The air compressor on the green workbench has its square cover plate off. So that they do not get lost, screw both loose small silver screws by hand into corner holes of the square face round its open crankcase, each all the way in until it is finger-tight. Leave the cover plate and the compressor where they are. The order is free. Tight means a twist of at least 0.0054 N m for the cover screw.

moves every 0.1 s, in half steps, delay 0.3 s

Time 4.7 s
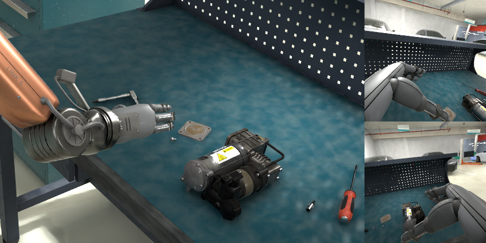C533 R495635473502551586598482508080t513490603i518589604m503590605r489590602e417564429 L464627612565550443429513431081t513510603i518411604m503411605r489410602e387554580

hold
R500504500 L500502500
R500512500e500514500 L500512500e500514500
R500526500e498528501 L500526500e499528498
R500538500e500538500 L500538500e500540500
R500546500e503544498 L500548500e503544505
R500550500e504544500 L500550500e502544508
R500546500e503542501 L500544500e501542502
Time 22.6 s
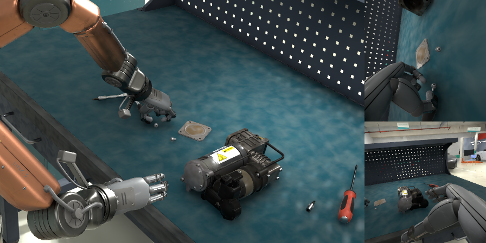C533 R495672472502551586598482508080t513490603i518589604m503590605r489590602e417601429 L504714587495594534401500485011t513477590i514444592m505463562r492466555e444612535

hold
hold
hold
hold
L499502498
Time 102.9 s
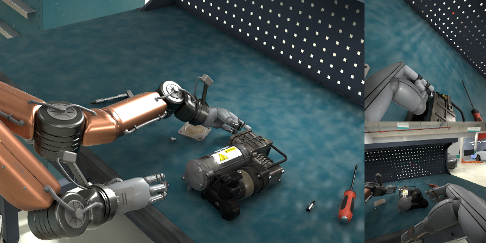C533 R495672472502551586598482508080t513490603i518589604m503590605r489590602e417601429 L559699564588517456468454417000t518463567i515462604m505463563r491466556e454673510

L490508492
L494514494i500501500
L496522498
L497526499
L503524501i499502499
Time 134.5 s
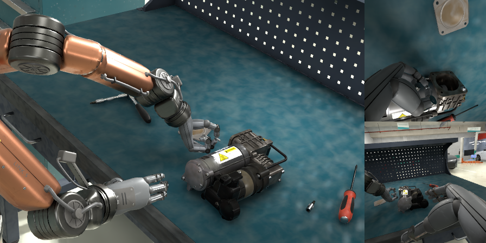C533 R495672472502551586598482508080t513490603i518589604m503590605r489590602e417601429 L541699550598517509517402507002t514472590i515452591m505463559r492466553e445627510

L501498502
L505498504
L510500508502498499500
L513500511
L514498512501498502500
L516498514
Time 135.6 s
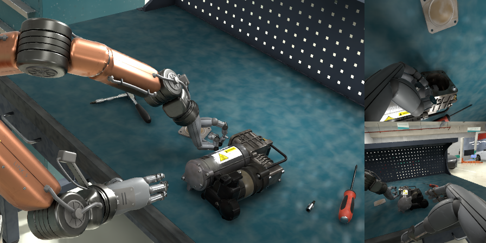C533 R495672472502551586598482508080t513490603i518589604m503590605r489590602e417601429 L546699554598516511516401506002t514472590i515452591m505463559r492466553e448629512

L503500498
hold
hold
L501498497
L502500496
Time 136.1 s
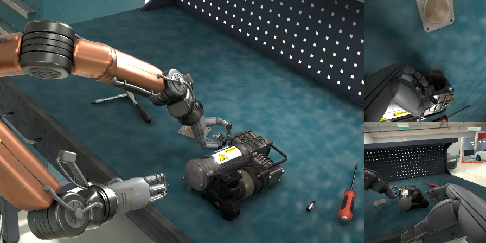C533 R495672472502551586598482508080t513490603i518589604m503590605r489590602e417601429 L548699554598517512516401505001t514472590i515452591m505463559r492466553e449631514

L502500496
L503500493i500501500
L503500493506502491500
L502502496514502484500
L500502500519502481500
L500502500520502479500
L500502500517502478500
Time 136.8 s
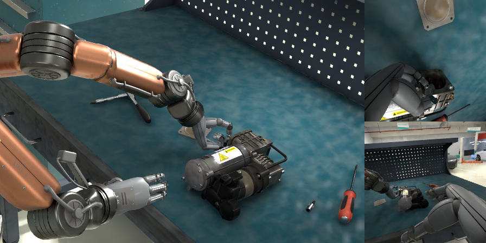C533 R495672473502551586598482508080t513490603i518589604m503590605r489590602e417601429 L549699554598514511514401503002t515472590i515452592m505463559r492466553e449631513

L500500500516502481500
L502500499512502488500
L500500500504500495500
L500498500
hold
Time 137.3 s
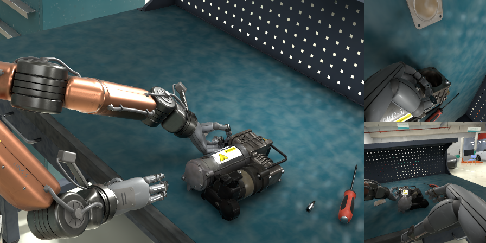C533 R495672472502551586598482508080t513490603i518589604m503590605r489590602e417601429 L549699554599494510495401486002t514473590i515452592m505463559r492466553e447645500

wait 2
L498498501
L498498504
L496498505
L494498506
hold
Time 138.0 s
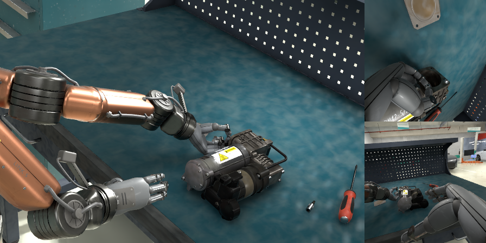C533 R495672472502551586598482508080t513490603i518589604m503590605r489590602e417601429 L549699554599492509493401484002t514472590i515452592m505463559r492466553e447648499

hold
L500500500t500499500i500502499
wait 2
Li500501500
Lt500501500i500499500
Lt500503500i500496500
Lt500506500i499494500
Lt500506500i499493500m500500502r500500501
Lt500503501r500500502
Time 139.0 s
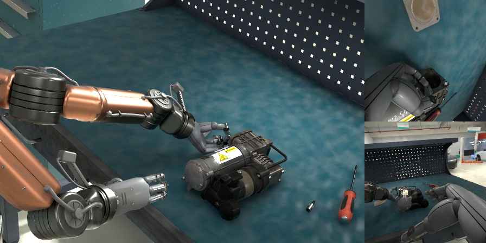C533 R495672472502551586598482508080t513490603i518589604m503590605r489590602e417601429 L548699554599492510493401484002t514472590i515452592m505463559r492466553e447648499

Lm500500502r500500502
L498500501m500500502
L494498506r500500501
L490498511
L489498513
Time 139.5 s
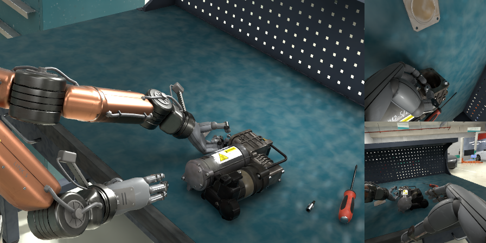C533 R495672472502551586598482508080t513490603i518589604m503590605r489590602e417601429 L548699554599492510493401484011t514477591i514444592m505464561r492466555e447648499

L488498514
L488498514
L490498511
L494498506
hold
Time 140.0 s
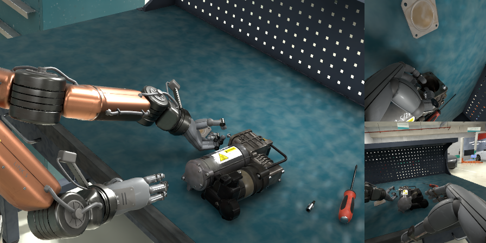C533 R495672472502551586598482508080t513490603i518589604m503590605r489590602e417601429 L546698558599492510493401484011t514477591i514444592m505464562r492466555e447648499

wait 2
Lt511495502i500493503m500500505r500500501
Lt530481499i500472507m499491526r500501513
Lt539465490i503451500m498455542r497479540
Lt529454478i505450490m498418524r494436539
Lt504452471i507468486m500419495r494418514
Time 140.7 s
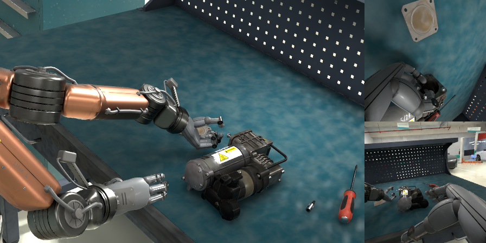C533 R495672472502551586598482508080t513490603i518589604m503590605r489590602e417601429 L545698559599491510493401484011t517476592i514442593m505464564r492466556e447648499

Lt494467477i506488491r497437489
Lt490483488i503493494m501489493
Lt495498500i498503503m500496496r500494495
Lt496512509i494528517m499525507r500511506
Lt491525512i494554520m500564494r503552506
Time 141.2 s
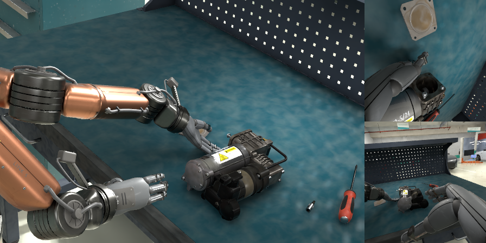C533 R495672472502551586598482508080t513490603i518589604m503590605r489590602e417601429 L545697558599491509492402484019t554418565i520386588m504387599r485390592e447647499

Lt481535507i497567511m501572468r506573478
Lt474536497i499545502m502547461r505559460
Lt481525495i500521498m501515474r503524461
Lt488515495r501504481
Lt496505497i500502499m500501495
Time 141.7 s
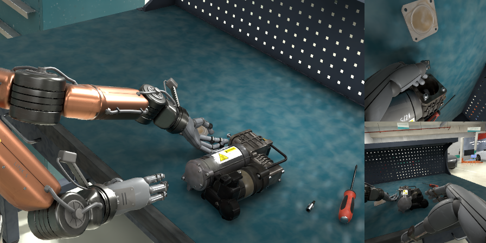C533 R495672473502551586598482508080t513490603i518589604m503590605r489590602e417601429 L545698559599491510493401484000t539436574i514435608m504448593r488442596e447648499

Lt497503498i500504499m500500495r500500497
L498498501504502500500
L498498501507506500500i500503499
L497500499514510501500
L496500500519512500500
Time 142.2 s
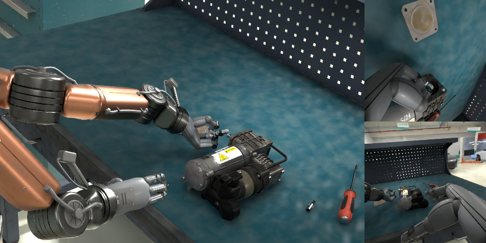C533 R495672472502551586598482508080t513490603i518589604m503590605r489590602e417601429 L545698559599492510493401484000t520462568i514457605m505463564r492466556e447648499

L496500500524514502500
L494500501527516502500
L494498501526518500500
L494498501528518499500
L496500500528516499500
